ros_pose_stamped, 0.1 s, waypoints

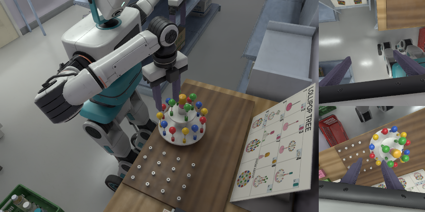R 398 -207 278, 1 2 -100, 54 84 2, 58. L 250 299 259, 0 0 -100, 0 -100 0, 128. Base. Camera 612 -690 823, -31 61 -73, 92 40 -6
right_pose: {position: {x: 0.3981, y: -0.2071, z: 0.2780}, orientation: {x: 0.282, y: 0.959, z: 0.009, w: 0.000}}
right_gripper: {position: 0.0576}
left_pose: {position: {x: 0.2501, y: 0.2994, z: 0.2591}, orientation: {x: 1.000, y: 0.000, z: 0.000, w: 0.001}}
left_gripper: {position: 0.1280}
base: {forward: 0.0000, left: 0.0000, turn_left: 0.000}

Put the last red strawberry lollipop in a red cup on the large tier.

right_pose: {position: {x: 0.3901, y: -0.2598, z: 0.2728}, orientation: {x: 0.282, y: 0.959, z: 0.003, w: -0.001}}
left_pose: {position: {x: 0.2508, y: 0.2987, z: 0.2587}, orientation: {x: 1.000, y: 0.000, z: 0.000, w: 0.000}}
base: {forward: -0.0002, left: 0.0000, turn_left: 0.000}
